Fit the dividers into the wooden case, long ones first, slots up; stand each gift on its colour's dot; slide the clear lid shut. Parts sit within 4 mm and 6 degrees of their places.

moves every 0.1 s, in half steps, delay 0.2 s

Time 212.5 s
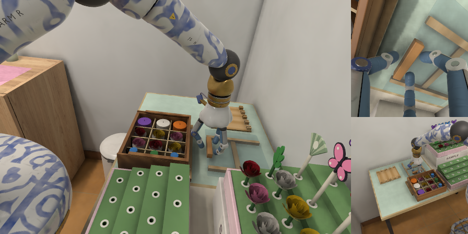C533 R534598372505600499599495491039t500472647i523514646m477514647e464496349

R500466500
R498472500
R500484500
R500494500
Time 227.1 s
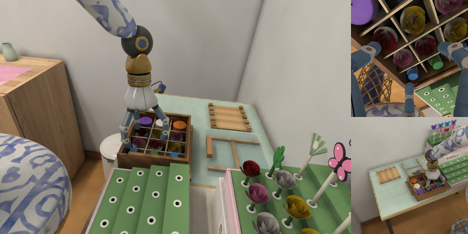C533 R482591369506599486541485410099t500442647i550529647m450528647e422475354

R498468500
R498472500
R500482500
hold
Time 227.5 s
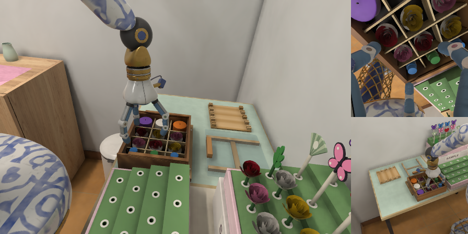C533 R482586369506599486541485410099t500442647i550529647m450528647e421473352

hold
hold
R508502485e500502500
R517502468e507498495
R526502453
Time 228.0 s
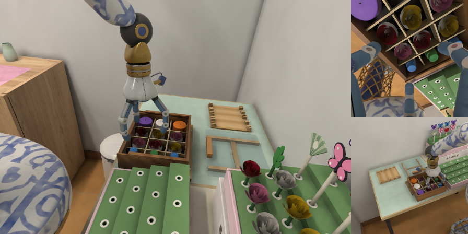C533 R482584369506599486541485410099t500442647i550529647m450528647e420472351

R529502446
R524504453
R518502466
R509500483
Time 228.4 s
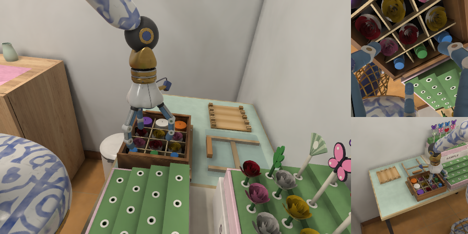C533 R486585362506599486541485410099t500442647i550529647m450528647e423472349

R503500494
hold
hold
R500510500
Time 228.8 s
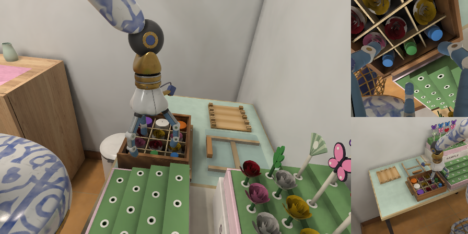C533 R489585356506599486541485410099t500442647i550529647m450528647e425471348

R500520500
R500524500
R500520500
R500514500
